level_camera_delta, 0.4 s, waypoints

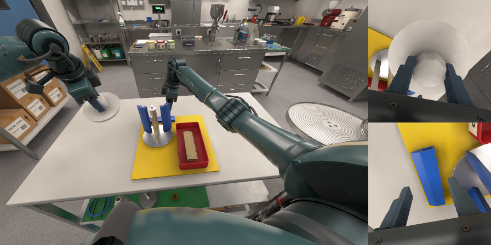R -80 396 539, -24 97 -2, 11 0 -99, 54. L -289 258 378, -3 94 33, -48 -30 82, 42. Base. Camera 1365, 0 68 74, 100 0 0

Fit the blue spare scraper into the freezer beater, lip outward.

R483566500499500500500 L500500500500500500490 B500500500
